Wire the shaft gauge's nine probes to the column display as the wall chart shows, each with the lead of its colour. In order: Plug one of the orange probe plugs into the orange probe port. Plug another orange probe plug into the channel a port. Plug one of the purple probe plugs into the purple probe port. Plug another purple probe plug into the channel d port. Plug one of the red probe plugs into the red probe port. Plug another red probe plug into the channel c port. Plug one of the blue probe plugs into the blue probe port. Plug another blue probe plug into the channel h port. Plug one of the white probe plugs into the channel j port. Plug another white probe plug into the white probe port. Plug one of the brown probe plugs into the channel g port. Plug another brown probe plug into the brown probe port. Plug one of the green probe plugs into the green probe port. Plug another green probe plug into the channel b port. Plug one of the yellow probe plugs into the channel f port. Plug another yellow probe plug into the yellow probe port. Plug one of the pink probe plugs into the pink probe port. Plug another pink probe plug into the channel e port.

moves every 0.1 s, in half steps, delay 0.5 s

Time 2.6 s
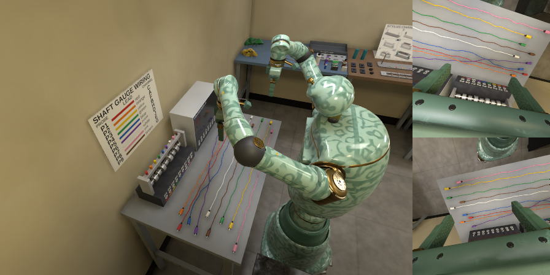C543 R576653496501600500463500407110e624630540 L514662432500600500464500407110e526621362

hold
R502494499 L502494499
R504480498e511476495 L504480498e511472499
R504464498e516454492 L504464498e520450499
R505450497501500502500e517442489 L505448497501500502500e522440500
R504446498e514442488 L504446498e520446504
R500452500e511448490 L500452500e515454504
R498458501e508454494 L498460501e511460504
R500462500e506456495 L500462500e508462503
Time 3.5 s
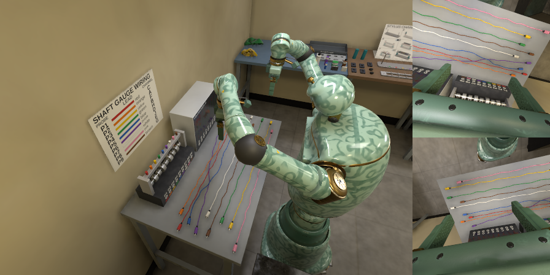C543 R576650496501600500463500407110e624628539 L514659432500600500464500407110e527619362

R502460499e506454495 L502460499e508462503
R502460499e506454495 L499458498e508462503
R500460500e506454495 L497460499e506462504
R497468499e505458497 L498470501e504464503
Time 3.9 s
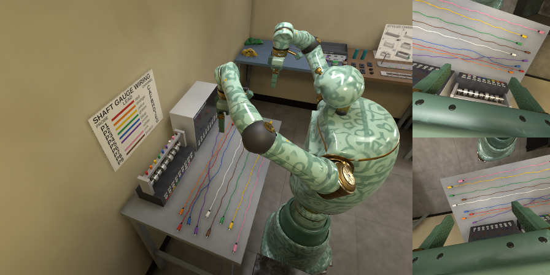C543 R577640496500600500463500407110e628616537 L514648432499600501464500407110e532607362

R497482499499500498500e504470498 L500482500e501476502
R500494500e500488500 L500494500e498490501
hold
hold
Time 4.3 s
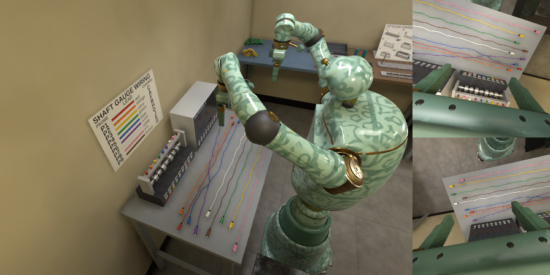C543 R577632496500600500463500407110e629607536 L514640432499600501464500407110e533599363

L502498499500500500500
hold
L502500499
L499506498
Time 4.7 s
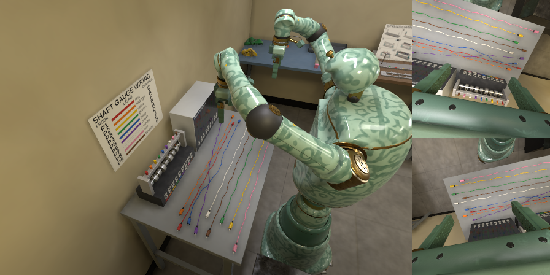C543 R576628496501600500463500407110e630601536 L514637432499600500464500407110e533594363

L496518497497502499500e489516501
L495530498496504500500e483528502
L494540496496506502500e476540501
L491552496497506504500e471550497
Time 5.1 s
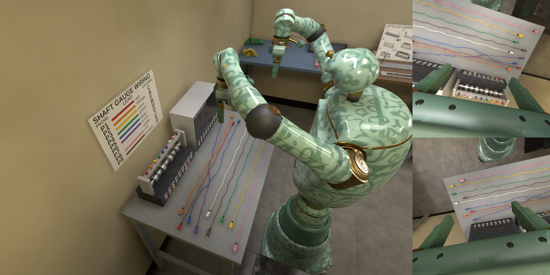C543 R576628496501600500463500407110e630601536 L514637432499600500464500407110e533594363

L488562495497506504500e470560493
L487568496498508505500e467574497
L484574495499506507500e468584494
L484578495500504509500e471592492
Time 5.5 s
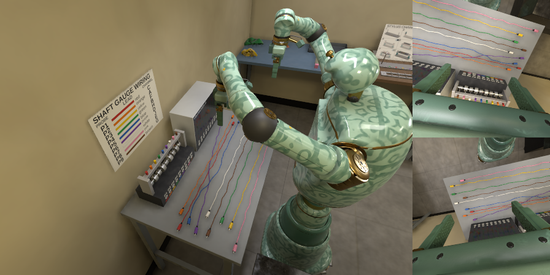C543 R576628496501600500463500407110e630601536 L513642432499600498462498407110e531597363

Re497502499 L480580492504502512500e476602483
L478582488507498514500e481612476
L475578486510494515500e490614471
L471578479513488516500e499620467
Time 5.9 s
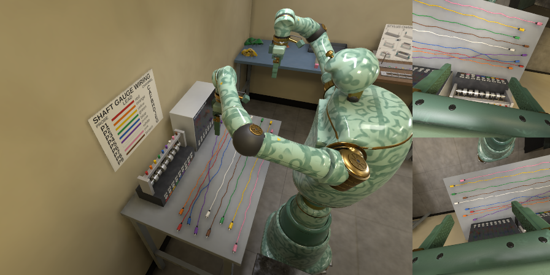C543 R576628496501600500463500407110e630601536 L510655431496600497458495410110e525609362

L469576471513482518500e509620464
L466572459513478521500e520618459
L462566447512472523500e529614456
L462560434510466524500e539608453
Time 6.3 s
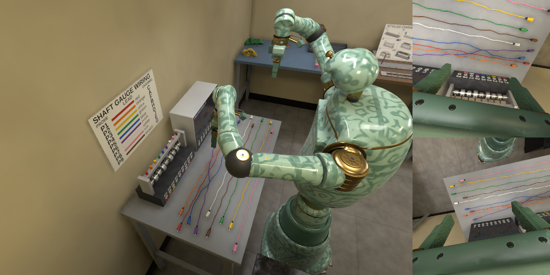C543 R576628496501600500463500407110e630601536 L506672429487599500458495409110e520630359

L465554421507462523500e546600450
L467548407504460525500e553590449
L471542398502458526500e558580446
L476534391497458526500e559566448
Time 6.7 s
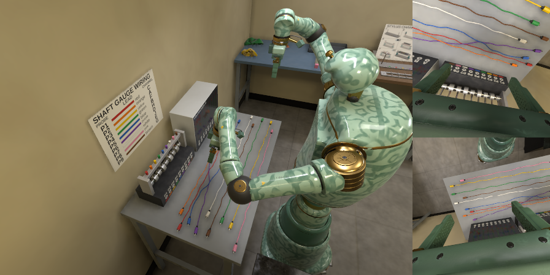C543 R576628496501600500463500407110e630601536 L498688422474596507471499404110e522655352

L484528389495460525500e558556451
L492520390494462523500e558548455
L496512394491464522500e555538459
L501506403490468521500e549528464
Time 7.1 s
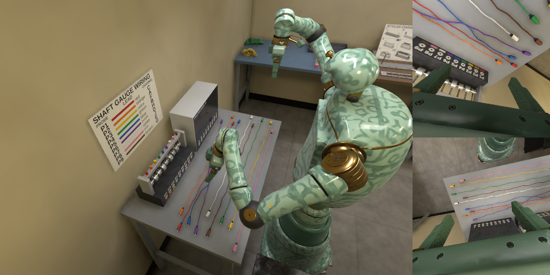C543 R576628496501600499463500407110e630601536 L490700403455589501502502400110e534680338

L504502415491472518500e543522469
L507498429492478515500e535516476
L506496445492484511500e527512482
L505496462495488507500
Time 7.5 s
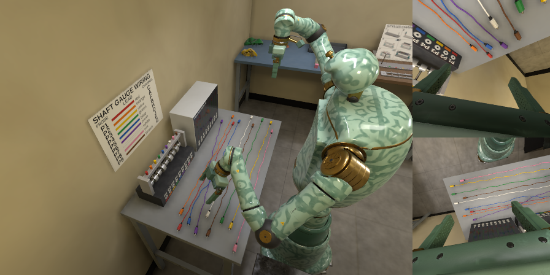C543 R576628496501600500463500407110e630601536 L488704382444581486527502404110e543689330

L504498480497492504500
hold
L502500499498500501500
hold
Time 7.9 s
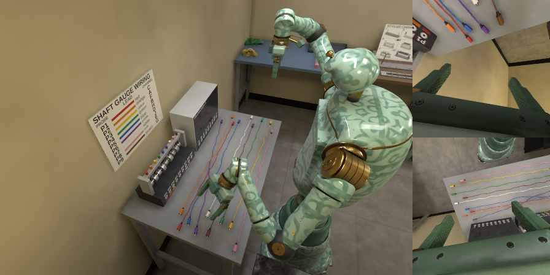C543 R576628496501600500463500407110e630601536 L489704364438572469545501411110e554694322

hold
hold
R500500500
R497502499498502501500
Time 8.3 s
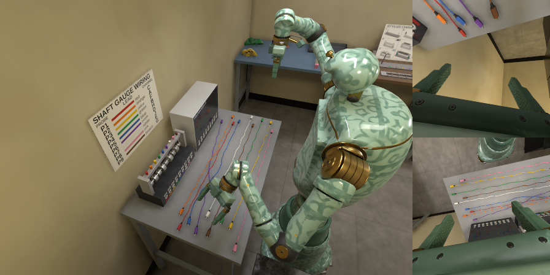C543 R576628496501600500463500407110e630601536 L489704361438571466548500412110e555694321

R494504496497504504500
R491508496496506504500e502506504
R488510495493510504500e500508504
R486512494489512505500e499514507
R482514491488514506500e497518508
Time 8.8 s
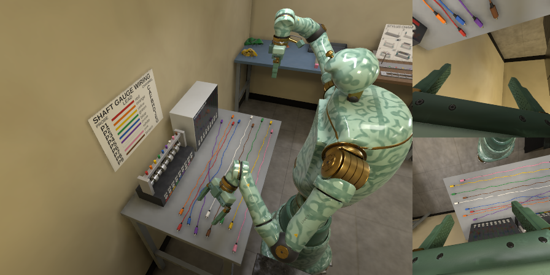C543 R576628496501600500463500407110e630601536 L489704361438571466548500412110e555694321

R480516488485518505500e497520508
R477516485480522505500e496526511
R473516482477524507500e497530513
R471516479474528506500e499528512
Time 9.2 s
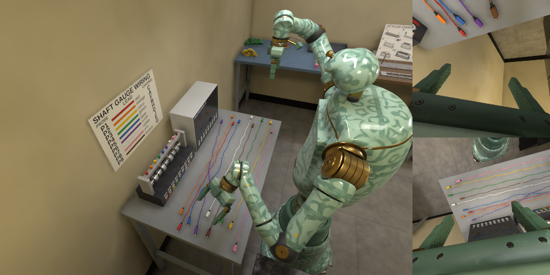C543 R573631495497600494457494410110e629603537 L489704361438571466548500412110e555694321

R471516474471532505500e502530513
R469512471466534504500e503536514
R467508470461538502500e505540515
R464506469455544500500e506538512
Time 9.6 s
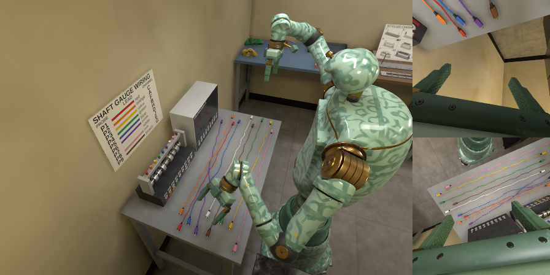C543 R569634492493598484446483418110e628607538 L489704361438571466548500412110e555694321

R464500469451548496500
R464494469445550492500
R462488470441552489500
R462480474434554484500
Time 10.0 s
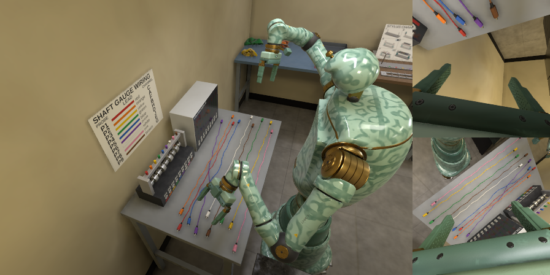C543 R563637486484593466430465438110e628613541 L489704361438571466548500412110e555694321

R460474482429556480500
R458468492424556473500
R459462503418556470500e524544508 Le500500500
R456458515414556467500e528544506
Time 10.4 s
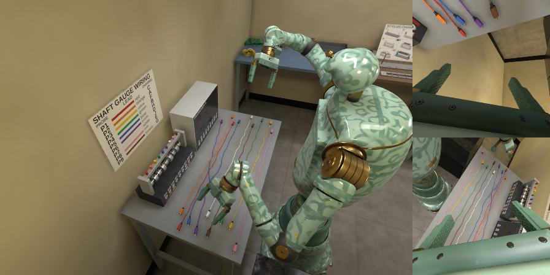C543 R554636479469574440412454488110e630623544 L489704361438571466548500412110e555694321

R457458531408556464500e529542503
R457456544402554462500e528536502
R455458558397550460500e532530502
R455460570393546460500e527526500
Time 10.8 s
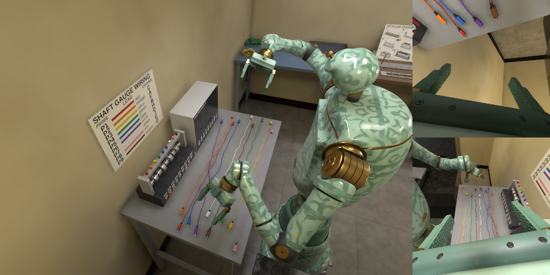C543 R546631477455549425411475538110e633628545 L489704361438571466548500412110e555694321

R457466580387544463500e524528499
R458478586380540466500e517532498
R456490585380536471500
R453510580384534474500
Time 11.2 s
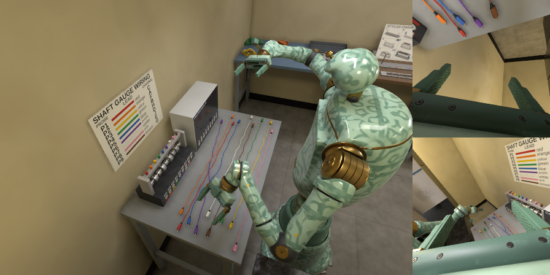C543 R536622486430509429439543566110e640638546 L489704361438571466548500412110e555694321

R454532568387532476500e478542496
R455556554393530475500e468544494
R459578539400528474500
R463602525406528469500
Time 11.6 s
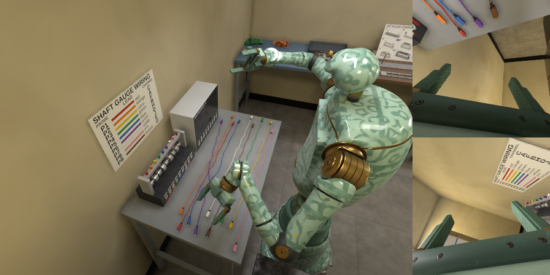C543 R526617503412481458471594518110e643644546 L489704361438571466548500412110e555694321

R473620514415530465500
R484632504422530461500
R499636498428532460500e462562474
R514634497433534460500e469564471
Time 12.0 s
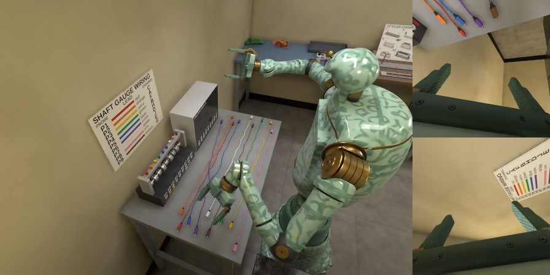C543 R518626514403478491484589458110e639650545 L489704361438571466548500412110e555694321

R528626502439538464500
R538612508445540467500
R545600513452544472500
R551586521459548476500e494550470
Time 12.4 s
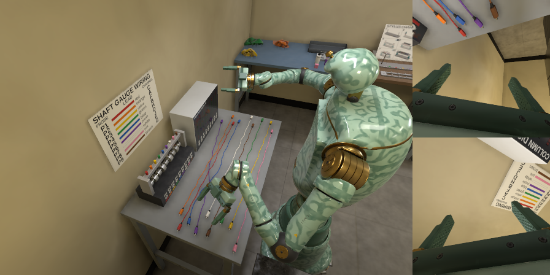C543 R514651517402506518488554416110e631661542 L489704361438571466548500412110e555694321

R557574529463550480500e498548470
R562564534470550484500e503544471
R563556536476550488500
R560548535479548490500
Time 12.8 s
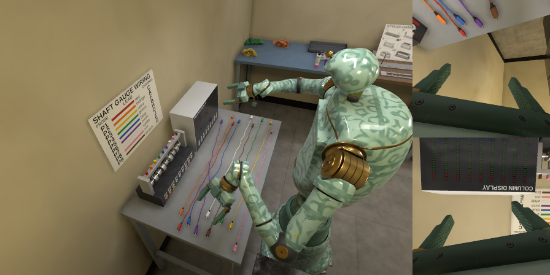C543 R520676518415540534472520406110e627673536 L489704361438571466548500412110e555694321

R559542533482546491500
R558536531487544493500
R555530528492540493500
R551524526493536495500e508522480
